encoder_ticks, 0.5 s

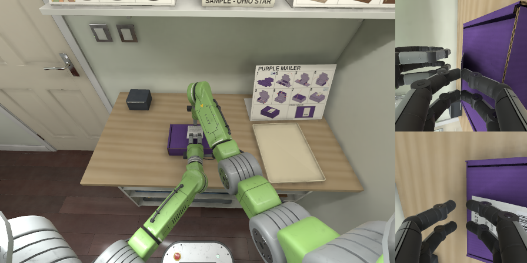R joints -21 27 34 43 141 101 -11, 681 -6 126, 35 0 -94, -94 1 -35, 14, tips 18 -15 147, 18 15 147, -18 15 147, -18 -15 147. L joints -36 -31 56 61 101 45 -117, 575 12 109, 95 1 -30, -30 -1 -95, 0, tips 19 5 145, 18 -6 146, -18 -6 146, -18 5 145. Torso joints 761. Base. Head 0 53. Camera 107 2 780, 60 0 -80, 0 -100 0
1814,2353,2432,2536,3656,3201,1923,14,18,-15,147,18,15,147,-18,15,147,-18,-15,147,1633,1690,2686,2741,3201,2555,717,0,19,5,145,18,-6,146,-18,-6,146,-18,5,145,761,0,0,2048,2049,2650

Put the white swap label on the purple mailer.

1794,2367,2371,2523,3685,3119,1987,14,18,-15,146,18,16,147,-18,15,147,-18,-15,147,1638,1697,2679,2731,3204,2543,719,0,19,-6,139,18,11,136,-18,11,138,-18,-10,138,761,0,0,2048,2049,2650
